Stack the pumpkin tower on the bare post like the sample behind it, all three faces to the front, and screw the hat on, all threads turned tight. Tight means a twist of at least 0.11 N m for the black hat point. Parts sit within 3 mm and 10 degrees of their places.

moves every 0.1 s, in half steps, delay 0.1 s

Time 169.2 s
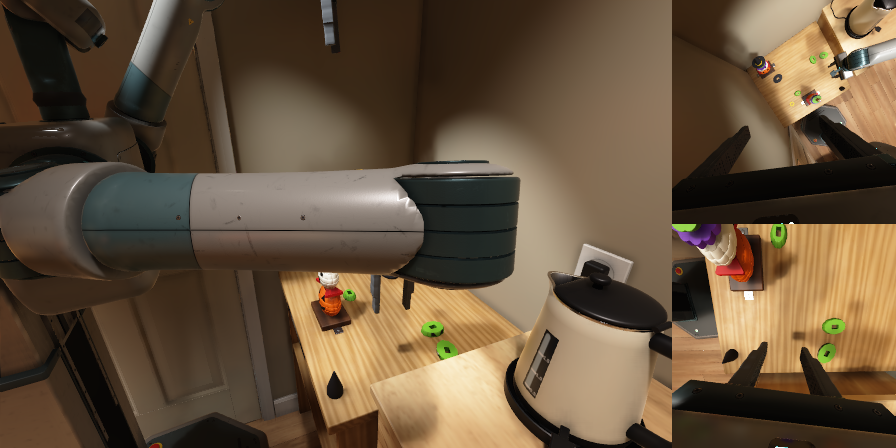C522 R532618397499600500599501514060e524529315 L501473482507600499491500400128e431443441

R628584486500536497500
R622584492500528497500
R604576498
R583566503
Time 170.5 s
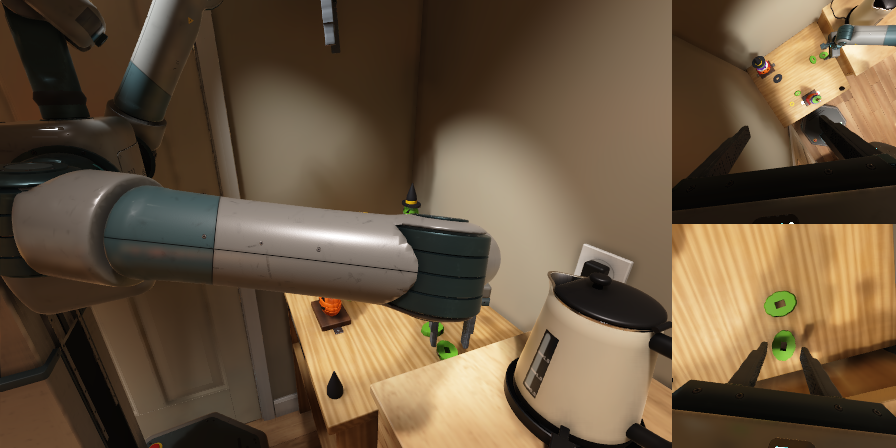C522 R564640394500600500600500490060e524544324 L501473482507600499491500400128e431443441

hold
hold
R498496503
hold
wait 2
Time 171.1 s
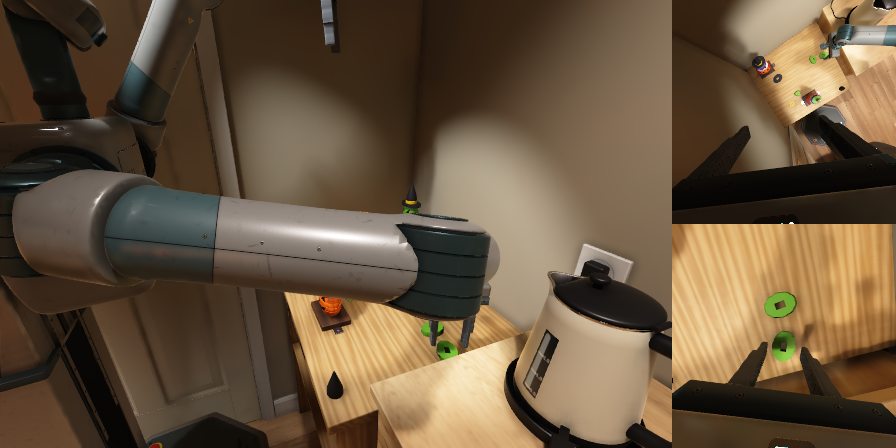C522 R564640394500600500600500490060e524544324 L501473482507600499491500400128e431443441

R497512500
R497526500
R496536499
R496538499
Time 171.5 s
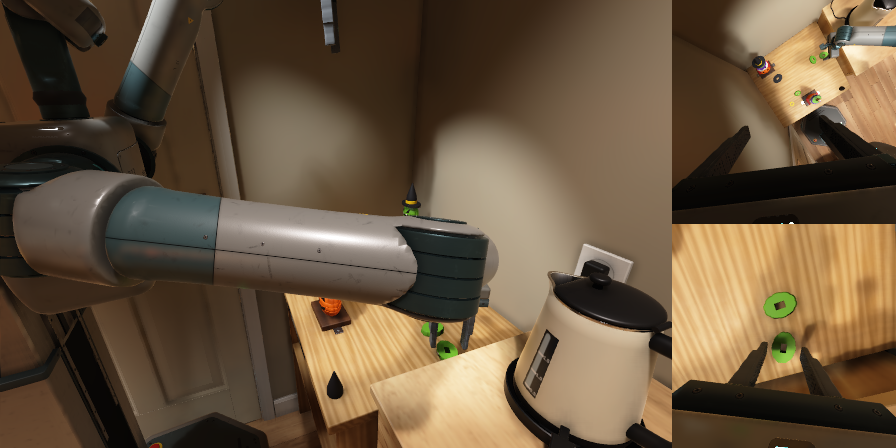C522 R564642394500600500600500490060e524545324 L501473482507600499491500400128e431443441

R496530499
R497518500
R499508502
hold
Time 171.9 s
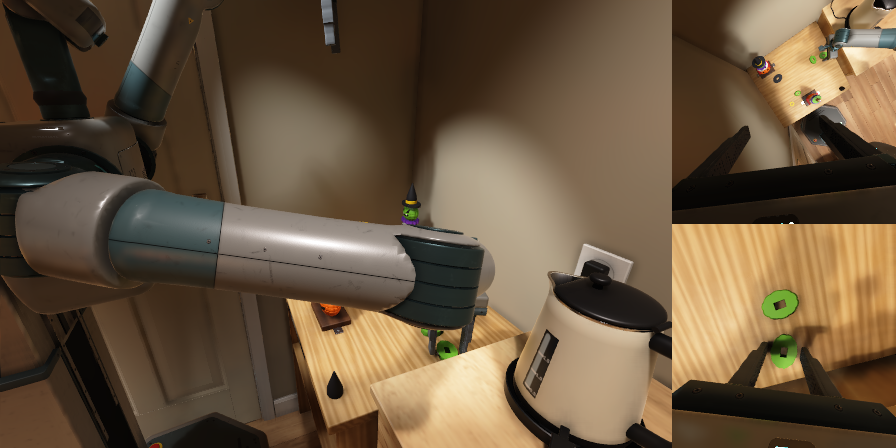C522 R564647394500600500600500490060e524548325 L501473482507600499491500400128e431443441

R497500500
hold
R497498500501500498480
hold
